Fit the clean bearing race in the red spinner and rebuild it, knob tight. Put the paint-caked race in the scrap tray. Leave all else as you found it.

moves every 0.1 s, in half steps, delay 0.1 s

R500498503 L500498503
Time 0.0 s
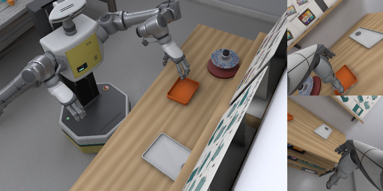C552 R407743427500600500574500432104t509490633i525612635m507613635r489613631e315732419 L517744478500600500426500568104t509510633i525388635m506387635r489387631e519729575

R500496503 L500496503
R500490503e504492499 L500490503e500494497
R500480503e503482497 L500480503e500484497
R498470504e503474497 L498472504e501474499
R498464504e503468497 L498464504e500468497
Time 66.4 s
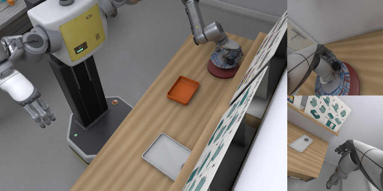C552 R406673376500600500574500432104t509490633i525612635m507613635r489613631e306650408 L596774518500600500400500492030t516466632i525422634m507419634r489417632e534707597

L499464501t497519503i500494501
L492454515t496520502
L482462536t499507500i500498500
L477478549t500499500
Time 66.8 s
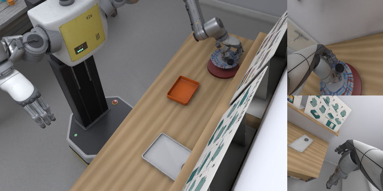C552 R406673376500600500574500432104t509490633i525612635m507613635r489613631e306650408 L595767520500600500400500492052t513485634i525416635m507417635r489417632e534704599

L477496549t501496500i500501500e483466535
L485512534
L492520515
L498516504
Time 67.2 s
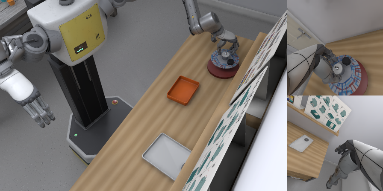C552 R406673376500600500574500432104t509490633i525612635m507613635r489613631e306650408 L591767528500600500400500492048t513482634i525417635m507417635r489417632e531697607

L499508501
hold
hold
hold
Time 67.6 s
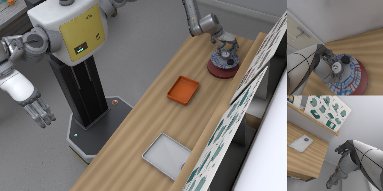C552 R406673376500600500574500432104t509490633i525612635m507613635r489613631e306650408 L591769528500600500400500492048t513481634i525417635m507417635r489417632e530698607

hold
Lt500498500i500502500m500502500r500502500
Lt501495500i500505500m500506500r500506500
Lt501491500i500509500m500509500r500509500
Lt502489500i500511500m500511500r500511500
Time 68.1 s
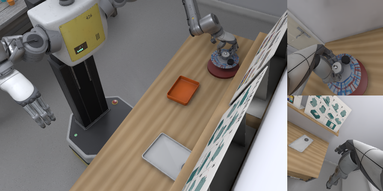C552 R406673376500600500574500432104t509490633i525612635m507613635r489613631e306650408 L591769528500600500400500492042t514479634i525420635m507421635r489421632e530698607

Lt502490500i500505500m500505500r500506500
Lt500499499i500501499m500501499r500504500
L497498500t500495499i499503499m500501499
Lt500491497i499506498m500503498
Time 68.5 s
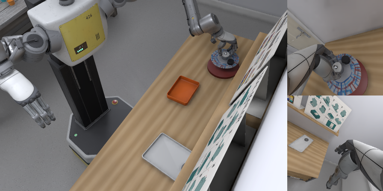C552 R406673376500600500574500432104t509490633i525612635m507613635r489613631e306650408 L591769528500600500400500492034t514474635i525425636m507425636r489429632e530698607

Lt501489498
Lt501489498i499508499m500505499
L499496501t501489498r500502500
L499494501t500489498
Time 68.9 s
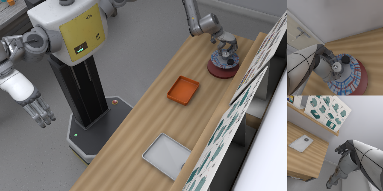C552 R406673376500600500574500432104t509490633i525612635m507613635r489613631e306650408 L591769528500600500400500492033t515474634i525425635m507425635r489430632e530698607

L499492501t500489497
L497486500t500489497
L497480500t500489497
L499478501t500491498i500506498
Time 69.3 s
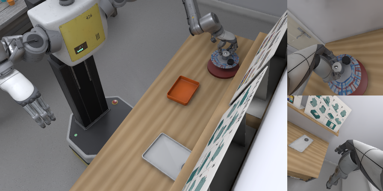C552 R406673376500600500574500432104t509490633i525612635m507613635r489613631e306650408 L591768528500600500400500492032t515474634i525425636m507425636r489432632e530697607

L499478501t500491498
L499480501t500491499
L500484497t500491499
L506490483t500492499i499504499m500503499
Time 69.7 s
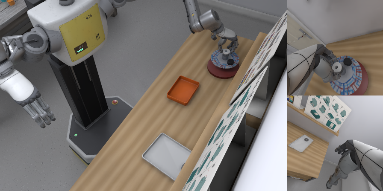C552 R406673376500600500574500432104t509490633i525612635m507613635r489613631e306650408 L591763528500600500400500492033t514474634i525426635m507426636r489432632e530695607

L514496468t500492499
L521504455t500492498
L521510453t500492498
L512524469t500492498
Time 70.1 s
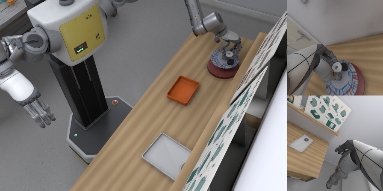C552 R406673376500600500574500432104t509490633i525612635m507613635r489613631e306650408 L595763521500600500400500492033t514474634i525425635m507426636r489432632e533699602

L503534492t500492499
L499532501t500492499
L497522503t500492499
L499512501t500492499
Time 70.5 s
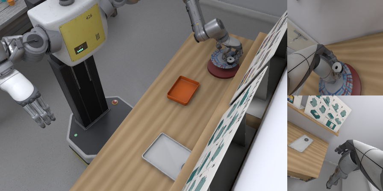C552 R406673376500600500574500432104t509490633i525612635m507613635r489613631e306650408 L596770518500600500400500492033t514474634i525425635m507426636r489432632e535705598

Lt500492498
Lt500492498
Lt500492498
Lt500492499
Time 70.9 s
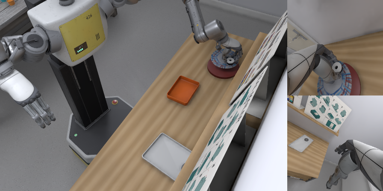C552 R406673376500600500574500432104t509490633i525612635m507613635r489613631e306650408 L596771518500600500400500492033t514474634i525425635m507426636r489432632e535706598

Lt500492499
L499496501t500492499
Lt500492498
Lt500492498
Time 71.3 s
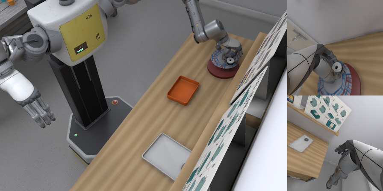C552 R406673376500600500574500432104t509490633i525612635m507613635r489613631e306650408 L596771518500600500400500492033t514474634i525425635m507426636r489432632e534706598

Lt500492498
Lt500492499
Lt500492499
Lt500496500i500502500m500502500
Lt500500499i500499500m500499500
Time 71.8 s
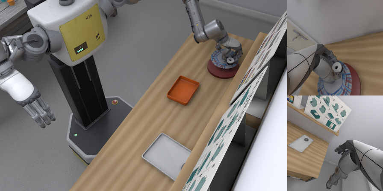C552 R406673376500600500574500432104t509490633i525612635m507613635r489613631e306650408 L596771518500600500400500492033t514475634i525425635m507426636r489432632e534706598

Lr500499500
Lt500501500i500499500
Lt500501500i500499500m500499500r500498500
Lt500502500i500498500m500498500r500497500
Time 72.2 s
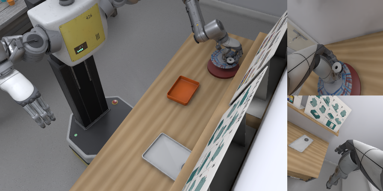C552 R406673376500600500574500432104t509490633i525612635m507613635r489613631e306650408 L596771518500600500400500492036t514476634i525424635m507424636r489431632e534706598

Lt499505500i500495500m500494500r500494500
Li500495500m500493500r500490500
Li500496500r500489500
Lm500498499
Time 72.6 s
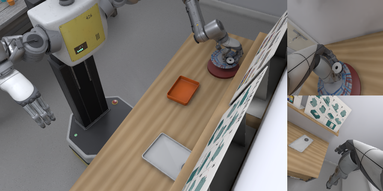C552 R406673376500600500574500432104t509490633i525612635m507613635r489613631e306650408 L596771518500600500400500492044t514480634i525420635m507419636r489425632e534706598

Li500499500
L497496503
L494486505
L490470512e500476508
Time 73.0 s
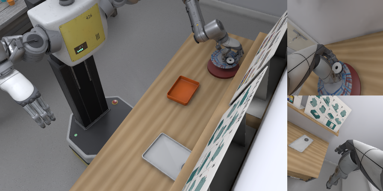C552 R406673376500600500574500432104t509490633i525612635m507613635r489613631e306650408 L596770518500600500400500492048t513481634i525418635m507417635r489417632e534706598

L484470529e491462528
L476484550
L476508550
L485526534
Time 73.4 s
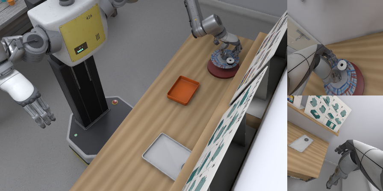C552 R406673376500600500574500432104t509490633i525612635m507613635r489613631e306650408 L593766524500600500400500492048t513481634i525418635m507417635r489417632e532699604

L492534515
L498530504
L499518501
hold
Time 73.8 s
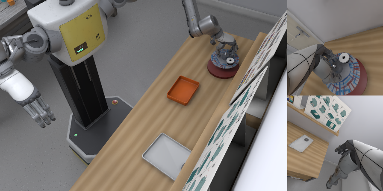C552 R406673376500600500574500432104t509490633i525612635m507613635r489613631e306651407 L591772528500600500400500492048t513481634i525418635m507417635r489417632e530700606

hold
L499498501
Lt500499500r500501500
Lt501496500i500504500m500503500r500504500
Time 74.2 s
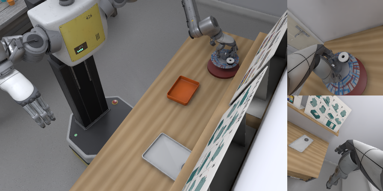C552 R406673376500600500574500432104t509490633i525612635m507613635r489613631e306651408 L591773528500600500400500492048t513481634i525418635m507417635r489417632e530701606

Lt501492500i500507500m500507500r500508500
L497498500t502490500i500510500m500510500r500510500
Lt502489500i500511500m500511500r500511500
Lt501493500i500507500r500504500
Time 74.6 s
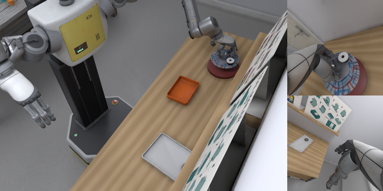C552 R406673376500600500574500432104t509490633i525612635m507613635r489613631e306651407 L591773528500600500400500492038t514476634i525423635m507422635r489423632e530701606

Lt500494498i499504498m500500499r500502500
Lt501481493i498511496m499503498
Lt503468487i498518493m499507496
L499498501t503469488m500508497
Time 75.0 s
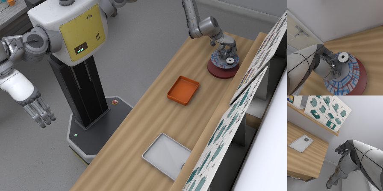C552 R406673376500600500574500432104t509490633i525612635m507613635r489613631e306651408 L591773528500600500400500492027t515470634i525427635m507427635r489430632e530701606

Lt503469488i498522493m500510497r500502500
Lt503469488r500503500
Lt503469487
Lt503469487
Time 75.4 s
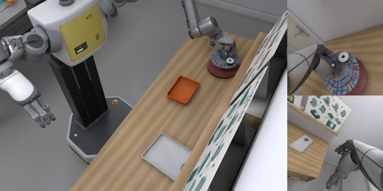C552 R406673376500600500574500432104t509490633i525612635m507613635r489613631e306651407 L591773528500600500400500492024t516468633i526428635m506428634r489431632e530701606

Lt503468487
Lt503469487
L500496500t503469487
L500486500500504500500t503469487
L497474500500506500500t503469487
L497458500500510500500t503469487
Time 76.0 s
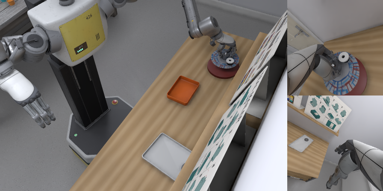C552 R406673376500600500574500432104t509490633i525612635m507613635r489613631e306651407 L591773528500600500400500493024t516468633i526428635m506428635r489433632e530700607

L499448499499512501500t502469488
L500442500499512501500t502469488
L499440499500514500500t502469488
L497438494500516500500t502470488
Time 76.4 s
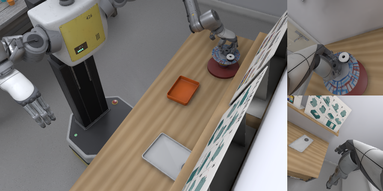C552 R406673376500600500574500432104t509490633i525612635m507613635r489613631e306651408 L591764528499600500400499500024t516467633i526427635m506428635r489433632e529694609

L493442484500520500500t502470488
L488462459499526499500t502470488
L484490433499530499500t502471488
L483510415500532500500t502471488e530538456
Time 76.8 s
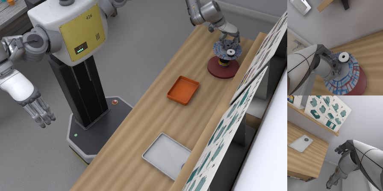C552 R406673376500600500574500432104t509490633i525612635m507613635r489613631e306651408 L591754525500600500401499513023t516467633i526427635m506428635r489433632e529688609

Re503504494 L482518405500534500500t502471488
L482518405500534500500t502471488
L480520412499532499500t502471488
L480532417499530499500t502471488
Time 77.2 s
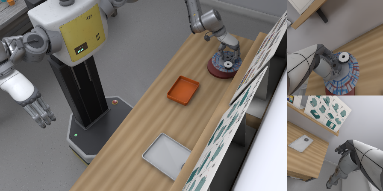C552 R406673376500600500574500432104t509490633i525612635m507613635r489613631e307651407 L587757504499600501408499539023t516467633i526427635m506428635r489433632e535697599

L481540419497530500500t502471488
L485554432499524501500t502471488
L489566447500518500500t502471488
L491570467499512499500t502471488i496522492
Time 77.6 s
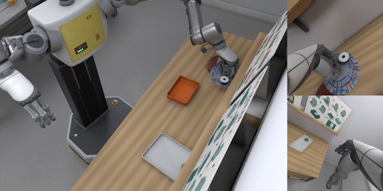C552 R406673376500600500574500432104t509490633i525612635m507613635r489613631e306651408 L583766487499600501418499557023t516467633i526427635m506428635r489433632e538707588

L492568483499508499500t502471488
L496560496t501471488
L497554500t501470488
L499544501t501470488i497523492
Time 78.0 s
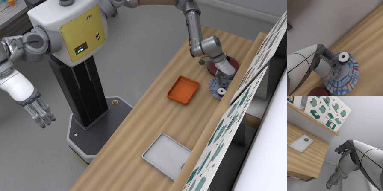C552 R406673376500600500574500432104t509490633i525612635m507613635r489613631e306651408 L582781482500600501422499563024t516467633i525427635m506428635r489433632e538717583

L499538501t501470488
L499526501t501470488m501509497
L499518501t501470488
Lt501470488
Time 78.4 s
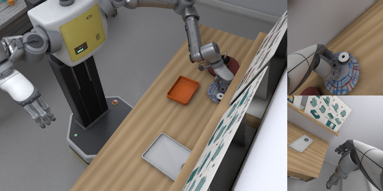C552 R406673376500600500574500432104t509490633i525612635m507613635r489613631e306651408 L582790482500600501422499562024t516467633i526427635m506428635r489433632e536723582

Lt501470488
Lt501471488
L499498501t501471488
Lt501471488
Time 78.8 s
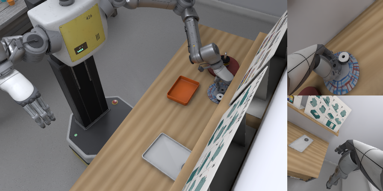C552 R406673376500600500574500432104t509490633i525612635m507613635r489613631e306651408 L582791482500600500422500562024t516468633i526427635m507428635r489433632e536723582

Lt501471488
L499498501t500485496i498511497m500504499
Lt500499500i500500501m500501500
Lt500501500i500499500m500499500r500499500
hold
Lt500500499i500499499m500499499r500498500
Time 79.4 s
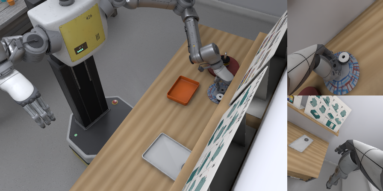C552 R406673376500600500574500432104t509490633i525612635m507613635r489613631e306651408 L582791482500600500422500562027t515470634i526426636m507428635r489433632e536723582

Lm500499500r500498500
Lt499504500i500495500m500495500r500494500
Lt498510500i499492500m500490500r500489500
Lt498513500i499490500m500487500r500485500
Lt498510501i499494500m500492501
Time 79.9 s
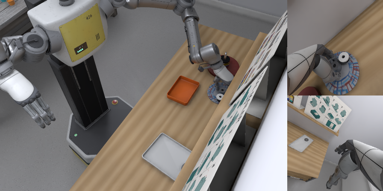C552 R406673376500600500574500432104t509490633i525612635m507613635r489613631e306651408 L582791482500600501422500562040t514476633i526419635m507420635r489423632e536723581

Lt499505501m500498501
hold
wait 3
L499496501
L500484503e504488499
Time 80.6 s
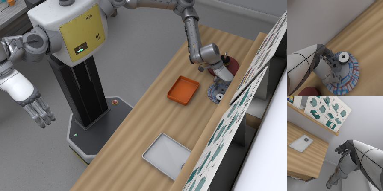C552 R406673376500600500574500432104t509490633i525612635m507613635r489613631e306651408 L582791482500600501422500562052t513483634i525415635m507415636r489415632e536723581

L500466503e507474504
L501448516497500503500
L505436531493496504500
L511430553488492508500
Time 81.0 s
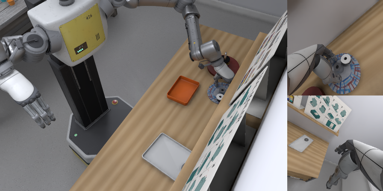C552 R406673376500600500574500432104t509490633i525612635m507613635r489613631e306650408 L582785483499600500422499562052t513483634i525415635m507415636r489415632e537719583

L513434573486490511500
L517436583483488514500
L517436585483486514500
L517442585483486514500
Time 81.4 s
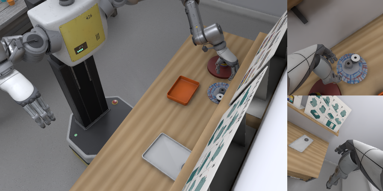C552 R406673376500600500574500432104t509490633i525612635m507613635r489613631e306650408 L585771496493599489418500557052t513483634i525415635m507415636r489415632e534706598

L517454588483486514500
L517466588481488515500
L516478584483488514500
L516488573486488511500
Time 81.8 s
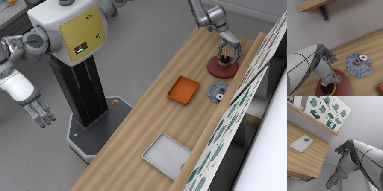C552 R406673376500600500574500432104t509490633i525612635m507613635r489613631e306650408 L588761513485596475413498548052t513483634i525415635m507415636r489415632e527691612

L511494555487490510500
L507500540490492507500
L503506527
L500508517
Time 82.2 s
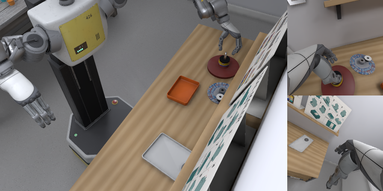C552 R406673376500600500574500432104t509490633i525612635m507613635r489613631e306651407 L591760525480592465410497543052t513483634i525415635m507415636r489415632e523682617

L498504507
hold
hold
hold
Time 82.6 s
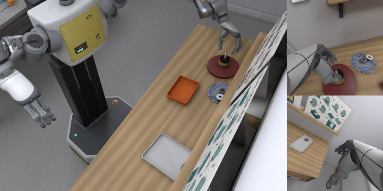C552 R406673376500600500574500432104t509490633i525612635m507613635r489613631e306651407 L592761527480591464409496542052t513483634i525415635m507415636r489415632e522682617

hold
hold
L497498500
hold
L497498500
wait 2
Li500499500m500501499
Lt499506501i498492502m499511495r499507498
Lt497516501i495482501m498528478r499525487
Lt496522500i494480500m499534458r499538465
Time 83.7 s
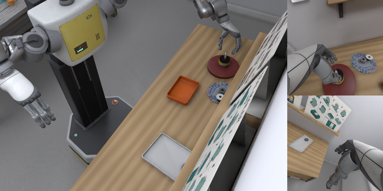C552 R406673376500600500574500432104t509490633i525612635m507613635r489613631e306651407 L591761527480591464409496542053t513485635i525413636m507418634r489416631e522682617

Lt497520498i494482497m501524453r500534451
Li496490497m502510468r501516458
Lm501501488r501505477
Lm500501496r501502491
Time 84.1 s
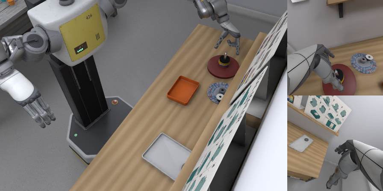C552 R406673376500600500574500432104t509490633i525612635m507613635r489613631e306651407 L591761527480591464409496542071t509508634i517390635m506452585r488457583e522682617

Lt500501500r500500494
Lt500499501i499501501r500499496
L499512501494500503500t501495501i500509502
L500532503487500507500t502492500i500513501e507516493
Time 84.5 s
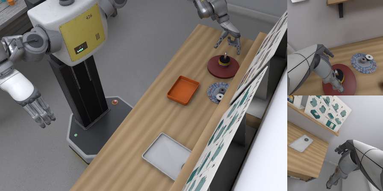C552 R406673376500600500574500432104t509490633i525612635m507613635r489613631e306651407 L591761527480591464409496542073t509510633i516388634m506453581r489457572e522682617

L498548504481498509500t502490500i500514500
L501554504479498509500t502489500i500510498
L500554506480498508500t502490498i500507498
L501544504483498505500t502489495i500506496
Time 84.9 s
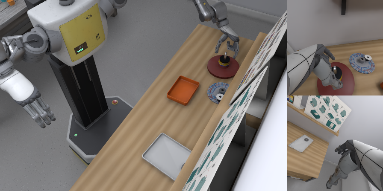C552 R406673376500600500574500432104t509490633i525612635m507613635r489613631e306651407 L591770527475585453409496541053t511498634i516404635m506453581r489457571e524687616

L500532503486498505500t501495498i500504496
L499524501490498504500t501497498i500501499
L497514503494498503500t500495500i500505500m500500499r500500499
Lt501499498i500500499r501500500
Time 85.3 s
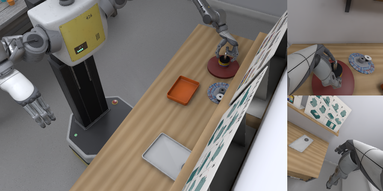C552 R406673376500600500574500432104t509490633i525612635m507613635r489613631e306651407 L592778527472578444409497541041t512489631i516411631m506453581r489457571e524696616

L499498501t500498500i500503499
Lt500495500i501505499m500500497r500499498
Lt500501499i500499500m500500501r499500500
Lm500500501
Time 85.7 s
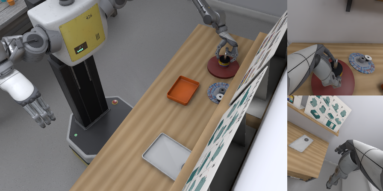C552 R406673376500600500574500432104t509490633i525612635m507613635r489613631e306651407 L592779527472578443408497540036t513486630i517414630m506453579r490457571e524697617

hold
Lr500500501
hold
Lt501497496i500503496
Lt502493494i500506493
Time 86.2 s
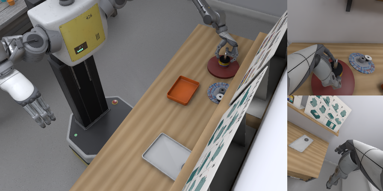C552 R406673376500600500574500432104t509490633i525612635m507613635r489613631e306651407 L592779527472578443409497540039t513487628i517411630m506453580r489457571e524697616

Lt502490494i500509494
Lt500498501i500510497
Lt499500503i500501501r500500499
Lt499498503i500502501m500500498r500500498
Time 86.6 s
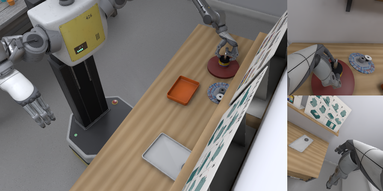C552 R406673376500600500574500432104t509490633i525612635m507613635r489613631e306651407 L592778527472578443408497540030t514483624i517420624m506453580r489457572e524697617

L499500501t500494500i500502499m500500497r500500497
Lt501492496i501505498m500500496r500500497
Lt501491495i501506497m501500497r500500497
Lt501492496m501500497r500499497
